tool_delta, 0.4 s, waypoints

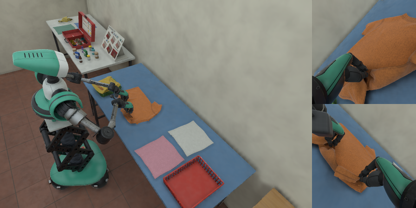R -152 1289 1205, 3 100 4, 74 -5 67, 0, tips 14 40 125, 22 48 125, 7 52 126, -13 47 121, -27 49 109. L -202 1358 1400, 2 100 2, -94 3 -34, 0, tips 14 -42 125, 21 -52 126, 5 -51 126, -13 -47 122, -28 -48 109. Base. Camera 1395, 5 70 71, 100 -7 0

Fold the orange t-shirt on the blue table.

R500500499500500500500t507542476i496479488m498488494r500500500l500500500 L501498504500500500500t506458476i497524488m500512494l500499500 B500500500
